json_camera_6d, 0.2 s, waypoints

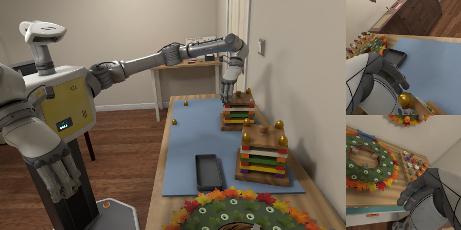R -223 141 452, 8 91 41, 79 20 -59, 30, tips 15 28 134, 25 73 135, 7 74 135, -11 74 132. L 256 -79 1048, 8 91 42, 52 -39 76, 36, tips 14 -25 134, 25 -77 135, 7 -77 135, -12 -77 132. Base. Camera 558, -8 -91 -42
{"right": {"position": [-0.223, 0.141, 0.452], "rotation": [0.612, -0.374, 0.697, 0.786, 0.196, -0.586], "gripper": 0.030, "thumb": [0.015, 0.028, 0.134], "index": [0.025, 0.073, 0.135], "middle": [0.007, 0.074, 0.135], "ring": [-0.011, 0.074, 0.132]}, "left": {"position": [0.256, -0.079, 1.048], "rotation": [-0.853, -0.155, 0.499, 0.516, -0.394, 0.760], "gripper": 0.036, "thumb": [0.014, -0.025, 0.134], "index": [0.025, -0.077, 0.135], "middle": [0.007, -0.077, 0.135], "ring": [-0.012, -0.077, 0.132]}, "base": [0.000, 0.000, 0.000]}

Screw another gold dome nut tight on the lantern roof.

{"right": {"position": [-0.223, 0.141, 0.452], "rotation": [0.612, -0.375, 0.696, 0.786, 0.196, -0.586], "gripper": 0.031, "thumb": [0.015, 0.028, 0.134], "index": [0.025, 0.073, 0.135], "middle": [0.007, 0.074, 0.135], "ring": [-0.011, 0.074, 0.132]}, "left": {"position": [0.257, -0.080, 1.049], "rotation": [-0.995, 0.100, -0.025, -0.065, -0.416, 0.907], "gripper": 0.037, "thumb": [0.014, -0.025, 0.134], "index": [0.025, -0.076, 0.135], "middle": [0.007, -0.077, 0.135], "ring": [-0.012, -0.076, 0.132]}, "base": [0.000, 0.000, 0.000]}
